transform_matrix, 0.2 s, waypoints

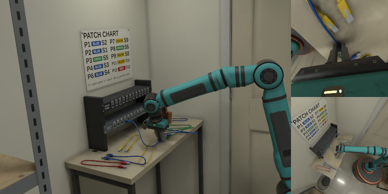R 686 169 14, 0 -28 -96, 100 1 0, 14. Camera -175 1374 599, 60 -76 -23, -79 -61 -6
matrix: -0.005 1.000 0.005 0.686 0.961 0.006 -0.277 0.169 -0.277 0.003 -0.961 0.014; gripper: 0.014

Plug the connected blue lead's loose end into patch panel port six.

matrix: -0.005 1.000 0.005 0.687 0.961 0.006 -0.277 0.169 -0.277 0.003 -0.961 0.013; gripper: 0.000
